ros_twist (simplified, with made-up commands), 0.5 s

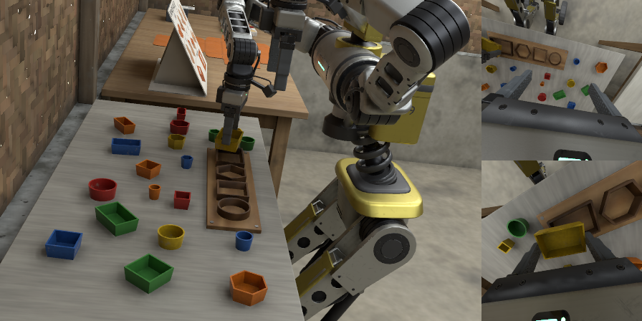R 288 -87 69, 1 -1 -100, 23 97 0, 85. L 247 237 319, 0 0 -100, 0 100 0, 110. Base. Camera 399 1233 581, -10 -91 -40, -99 5 14

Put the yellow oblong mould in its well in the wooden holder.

right_twist: {linear: {x: -0.003, y: 0.058, z: -0.010}, angular: {x: 0.01, y: 0.00, z: 0.43}}
right_gripper: {position: 0.081}
left_twist: {linear: {x: 0.000, y: 0.000, z: 0.000}, angular: {x: 0.00, y: 0.00, z: 0.00}}
left_gripper: {position: 0.110}
cmd_vel: {linear: {x: 0.000, y: 0.000}, angular: {z: 0.000}}
